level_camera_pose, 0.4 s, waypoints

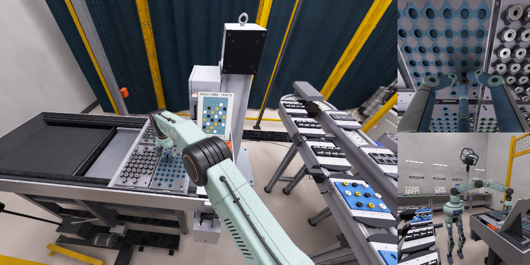R -170 622 512, 0 100 0, -82 0 58, 13, tips 0 -13 145, 13 7 145, -13 7 145. Base. Camera 626, 0 66 75, 100 0 0
R457655378500600500418500558013t500500500i500500500m500500500 B500500500

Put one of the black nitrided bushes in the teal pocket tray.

R457656378500600500418500558000t500505498i494497498m506497497
